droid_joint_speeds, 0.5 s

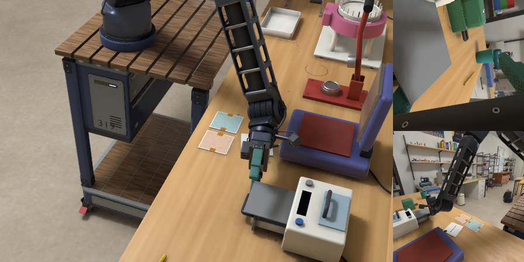R joints -51 48 7 104 -121 59 64, 740 539 89, 94 12 -31, 31 0 95, 110. Camera 1588 664 944, -74 -24 -63, -34 94 4

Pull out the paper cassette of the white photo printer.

[0.01, -0.01, 0.00, 0.01, -0.01, 0.00, 0.01, 0.00]
